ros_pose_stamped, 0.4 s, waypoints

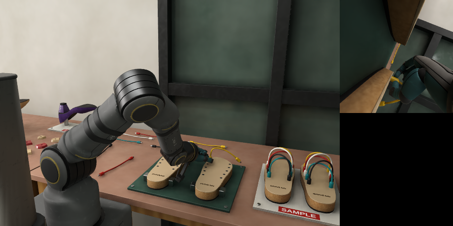R 479 -244 45, 54 -71 -44, 81 58 7, 2, tips 11 29 90, 15 50 93, 5 38 53. Base. Camera -409 -466 454, 89 38 -26, 39 -92 -1
pose: {position: {x: 0.4795, y: -0.2441, z: 0.0455}, orientation: {x: 0.404, y: 0.747, z: -0.216, w: 0.481}}
gripper: {position: 0.0022}
thumb: {thumb_x: 0.0113, thumb_y: 0.0290, thumb_z: 0.0898}
index: {index_x: 0.0154, index_y: 0.0499, index_z: 0.0928}
middle: {middle_x: 0.0051, middle_y: 0.0377, middle_z: 0.0528}
base: {forward: 0.0000, left: 0.0000, turn_left: 0.000}

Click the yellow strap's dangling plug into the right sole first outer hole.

pose: {position: {x: 0.4641, y: -0.2239, z: 0.0932}, orientation: {x: 0.445, y: 0.772, z: -0.190, w: 0.413}}
gripper: {position: 0.0097}
thumb: {thumb_x: 0.0128, thumb_y: 0.0232, thumb_z: 0.0898}
index: {index_x: 0.0143, index_y: 0.0559, index_z: 0.0915}
middle: {middle_x: 0.0051, middle_y: 0.0361, middle_z: 0.0592}
base: {forward: 0.0001, left: 0.0002, turn_left: 0.000}
